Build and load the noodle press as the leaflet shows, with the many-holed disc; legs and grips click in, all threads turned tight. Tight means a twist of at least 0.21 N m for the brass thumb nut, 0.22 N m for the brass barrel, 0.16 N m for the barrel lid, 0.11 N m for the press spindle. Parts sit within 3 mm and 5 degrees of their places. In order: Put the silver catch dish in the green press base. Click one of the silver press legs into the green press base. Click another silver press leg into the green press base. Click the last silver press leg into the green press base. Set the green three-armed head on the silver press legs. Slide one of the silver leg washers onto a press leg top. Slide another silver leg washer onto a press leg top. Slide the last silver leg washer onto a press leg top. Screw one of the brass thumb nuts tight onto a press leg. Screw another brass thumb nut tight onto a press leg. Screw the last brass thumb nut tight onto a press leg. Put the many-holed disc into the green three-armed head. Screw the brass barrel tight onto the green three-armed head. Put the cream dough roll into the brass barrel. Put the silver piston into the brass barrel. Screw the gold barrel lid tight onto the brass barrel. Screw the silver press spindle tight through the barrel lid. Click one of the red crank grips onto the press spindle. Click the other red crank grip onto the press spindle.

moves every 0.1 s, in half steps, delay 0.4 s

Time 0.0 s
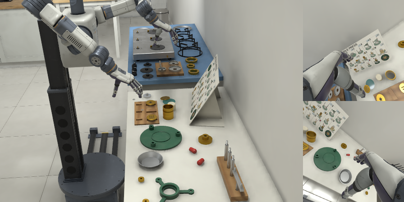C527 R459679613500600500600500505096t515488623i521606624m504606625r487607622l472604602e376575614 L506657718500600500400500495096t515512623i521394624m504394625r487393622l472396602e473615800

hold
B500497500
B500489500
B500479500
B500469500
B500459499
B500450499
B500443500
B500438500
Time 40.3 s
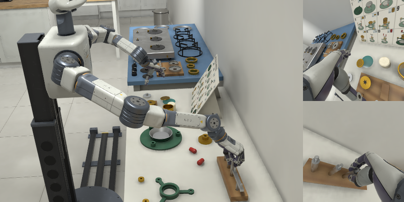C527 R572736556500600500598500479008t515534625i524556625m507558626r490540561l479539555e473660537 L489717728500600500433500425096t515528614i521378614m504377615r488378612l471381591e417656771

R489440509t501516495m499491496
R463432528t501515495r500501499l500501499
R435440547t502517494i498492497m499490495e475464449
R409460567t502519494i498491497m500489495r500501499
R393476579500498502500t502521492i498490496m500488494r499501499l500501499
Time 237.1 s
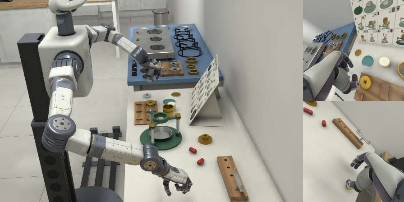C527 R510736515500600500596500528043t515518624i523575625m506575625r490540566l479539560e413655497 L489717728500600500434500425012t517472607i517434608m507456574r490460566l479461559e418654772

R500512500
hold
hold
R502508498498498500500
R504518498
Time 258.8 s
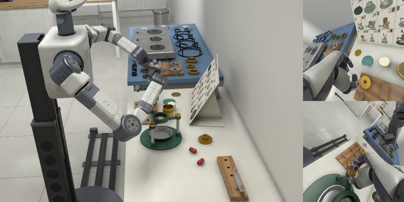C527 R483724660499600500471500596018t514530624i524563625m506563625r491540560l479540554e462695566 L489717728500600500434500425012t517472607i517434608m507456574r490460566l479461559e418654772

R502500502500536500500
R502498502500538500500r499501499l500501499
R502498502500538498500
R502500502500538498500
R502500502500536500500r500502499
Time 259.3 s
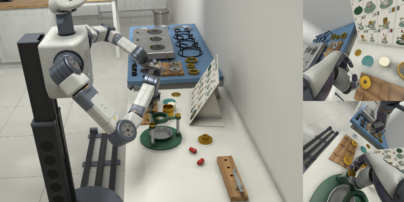C527 R483724660500600500505500600017t513531624i523563625m505563625r491541557l479541552e456699563 L489717728500600500434500425012t517472607i517434608m507456574r490460566l479461559e418654772

R504498502500526500500
R504498502500518498500
R504498500500514498500t511540480
R504498500500514500500
R504498500500514500500
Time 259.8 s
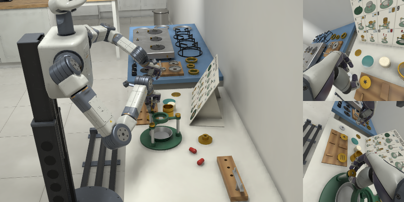C527 R483724660500600501537499593017t511531624i523562625m505563625r490542556l478542551e450704564 L489717728500600500434500425012t517472607i517434608m507456574r490460566l479461559e418654772

R504498500500512500500t513540480
R504498500498512500500
R504500500498514498500
R502500502500514498500t514540479m500482491
R500498502500512500500
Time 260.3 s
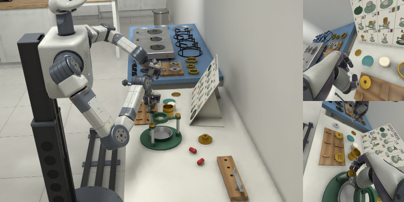C527 R483724660500600501548499588017t509531623i523562625m505563625r490543556l478542551e448706565 L489717728500600500434500425012t517472607i517434608m507456574r490460566l479461559e418654772

R500500502500512500500
R500500502500514500500
R500498502500524500500
R500500502500530500500
R500500504500526500500t515540479
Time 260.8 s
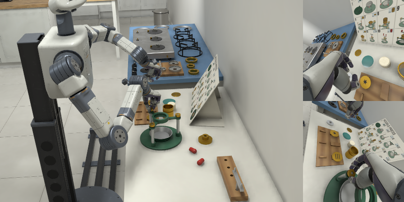C527 R484724660500600501557499582017t511531624i523563625m506562625r490543556l478542551e446707567 L489717728500600500434500425012t517472607i517434608m507456574r490460566l479461559e418654772

R500500504498518500500
R500500502498514500500
R500500502500514500500t517541478i497479491
R500500504500514500500
R500498504500514500500
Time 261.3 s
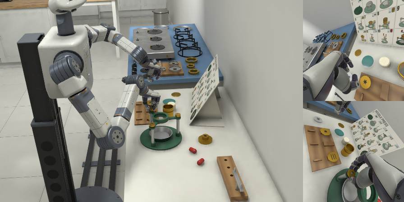C527 R484724660501600501571499570017t510531624i523562625m506562625r490543556l478542551e443710570 L489717728500600500434500425012t517472607i517434608m507456574r490460566l479461559e418654772

R500500500500500500500
hold
hold
R500500502
Rt517541478m499482492
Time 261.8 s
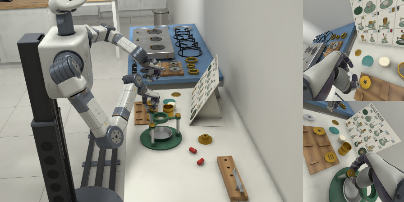C527 R484724660501600501579499561017t510531624i522563625m506562625r490543556l478542551e441711573 L489717728500600500434500425012t517472607i517434608m507456574r490460566l479461559e418654772

Rt517540479i498480491m499483492 Lt500501500i500499500
Rt509520493i499490497m499492497 L512510515502500502500t498512502i498487501
Rt499500500i500500501m499500500 L532528538506500505500t498517507i498483507
Rt499498500i500502500m500502500 L550544560509500509500t497514507
Rt500496500i499504500m500504500 L563552573513500513500t498508504
R500500500500502500500t503489500i500511500m500511500r500499502l500499502 L570556580516500518500t500503501
R500498500t505489500i501510500m500511500r500499504l500499503 L574556582518500520500
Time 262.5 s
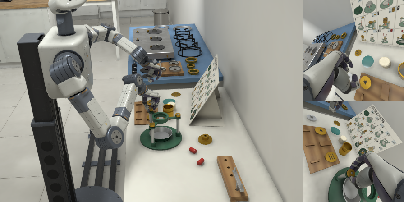C527 R484724659501600501577499564018t512530624i522564625m507562625r490543556l478542551e441711572 L490717729499600501433500425016t517475607i517431608m507456574r490460566l479461559e419654772

R500496500t504493500i501505500m500506500r500497505l501497504 L576556582518502520500
R500492500t502500500i501500500r500499506l501499505 L574556582520502518500
R500486500r500500504 L565558573519500514500e565526455
R500478498r500501504l500500503 L552562560513500511500
R501462490500502500500r500500502 L534560538509502507500
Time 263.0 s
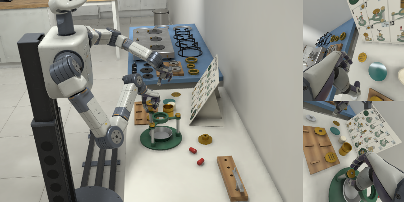C527 R484724660501600501578499563038t513520624i522573626m506572625r490542558l478541552e441711573 L506731749485598512434499425038t515490614i515417615m507456574r490460566l479461559e428661767

R502442478r500500502l500500502e528484499 L516560516
R505444448500506500500r500499501e540474460 L504544504504500500500
R512462407500508500500r500499501e520476420 L500520500
R515482377500510502500e487486398
R514496369500512502500e465488392
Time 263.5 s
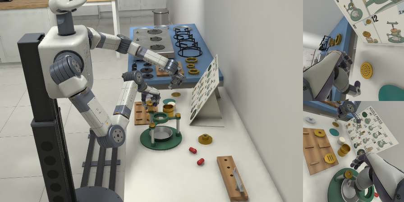C527 R484718659501600501578499562039t515520624i523573626m506573625r490541565l478539558e443710574 L521747767471593525433499426038t515489614i515417615m507456574r490460566l479461559e443669755

R514504367498516502500e454482387
R514508369498516500500
R516510369498516500500e431474394
R514512369500516500500e425470406
R514512367500518502500e423458406
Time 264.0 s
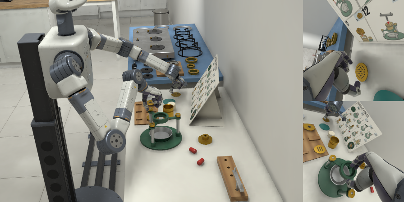C527 R487709634501600501583499556039t515520624i523573626m506573625r490540566l478540559e444705553 L521753767471592526433500426038t515489614i515417615m507456574r490460566l479461559e445671752

R514512369500516500500 L500500500
R516512369498516500500
R516512371498514500500
R515512379500512500500
R511510391500510500500
